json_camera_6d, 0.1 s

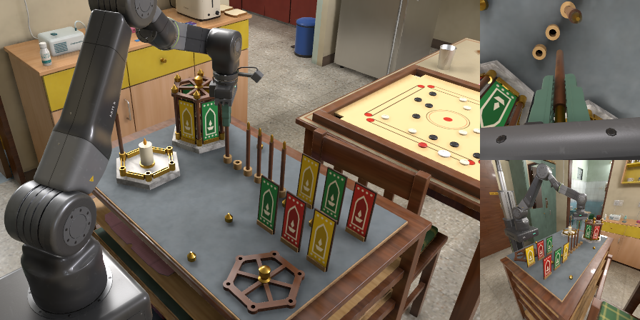R -38 -113 1350, 0 83 55, -13 55 -83, 11. Base. Camera 830, 0 -83 -55
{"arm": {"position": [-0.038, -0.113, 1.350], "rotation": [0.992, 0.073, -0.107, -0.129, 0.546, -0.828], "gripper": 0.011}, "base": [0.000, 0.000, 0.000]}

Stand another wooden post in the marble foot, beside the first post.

{"arm": {"position": [-0.093, -0.114, 1.336], "rotation": [0.992, 0.074, -0.106, -0.129, 0.546, -0.828], "gripper": 0.000}, "base": [0.000, 0.000, 0.000]}
